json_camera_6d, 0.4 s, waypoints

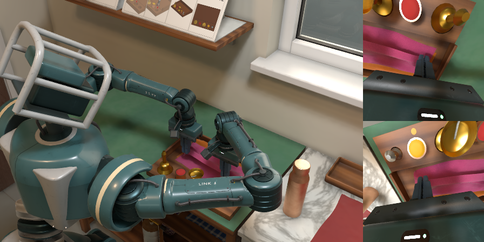R 142 170 1298, 3 80 60, -79 -35 50, 2. L 16 99 1397, 3 79 62, -80 -35 49, 2. Base. Camera 983, -2 -80 -60
{"right": {"position": [0.142, 0.170, 1.298], "rotation": [-0.609, 0.496, -0.619, -0.793, -0.347, 0.501], "gripper": 0.002}, "left": {"position": [0.016, 0.099, 1.397], "rotation": [-0.602, 0.508, -0.616, -0.798, -0.351, 0.490], "gripper": 0.002}, "base": [0.000, 0.000, 0.000]}

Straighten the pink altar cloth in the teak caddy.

{"right": {"position": [0.138, 0.199, 1.312], "rotation": [-0.609, 0.486, -0.626, -0.793, -0.348, 0.501], "gripper": 0.003}, "left": {"position": [0.013, 0.126, 1.413], "rotation": [-0.602, 0.496, -0.626, -0.798, -0.347, 0.492], "gripper": 0.000}, "base": [0.000, 0.000, 0.000]}
